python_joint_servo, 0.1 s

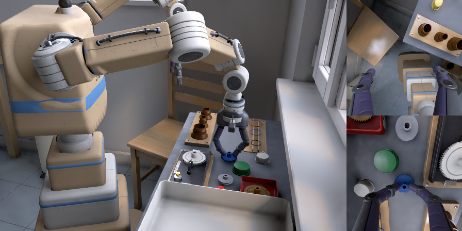R joints 109 14 -128 74 -61 24 -5, 485 -223 788, 0 0 -100, -91 42 0, 17, tips 0 -17 146, 0 17 147. L joints 129 12 -113 100 -70 32 -93, 387 136 922, 0 0 -100, 0 -100 0, 126, tips 0 75 146, 0 -74 147. Torso joints 391. Base. Camera 160 -1008 1311, 17 89 -43, 98 -19 0
right.servo_j([1.909, 0.245, -2.230, 1.287, -1.063, 0.415, -0.080])
right.gripper.move(0.017)
right.move_thumb(0.000, -0.017, 0.146)
right.move_index(0.000, 0.017, 0.147)
left.servo_j([2.252, 0.212, -1.964, 1.749, -1.216, 0.552, -1.625])
left.gripper.move(0.126)
left.move_thumb(0.000, 0.075, 0.146)
left.move_index(0.000, -0.074, 0.147)
torso.move(0.391)
base.move(0.000, 0.000, 0.000)

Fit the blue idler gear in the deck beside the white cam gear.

right.gripper.move(0.008)
right.move_thumb(0.000, -0.012, 0.146)
right.move_index(0.000, 0.012, 0.147)
